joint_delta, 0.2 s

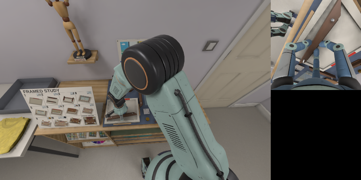R joints -38 37 113 -6 26 36, 348 282 51, -1 0 -100, 99 13 -1, 22, tips 0 -22 147, 13 10 145, -14 10 145. Torso joints 312. Base. Camera 44 205 737, 60 -4 -80, -7 -100 0

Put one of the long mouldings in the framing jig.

R500501500501499499485t500506498i499496499m501497499 B500500500
